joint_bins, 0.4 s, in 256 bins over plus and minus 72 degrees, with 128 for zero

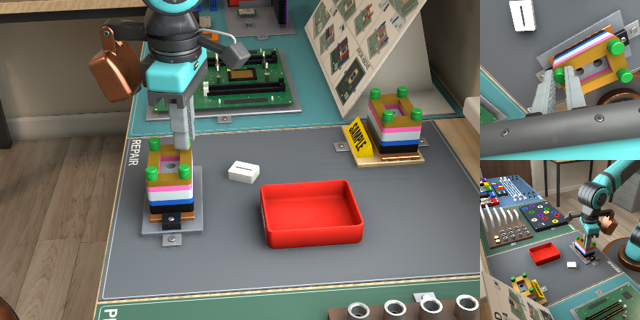R joints -34 -2 115 0 67 -154, 516 308 83, 0 0 -100, 14 -99 0, 14. Camera 851 -328 506, -31 78 -55, 94 35 -3

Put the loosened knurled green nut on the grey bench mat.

128 128 128 128 128 210 67
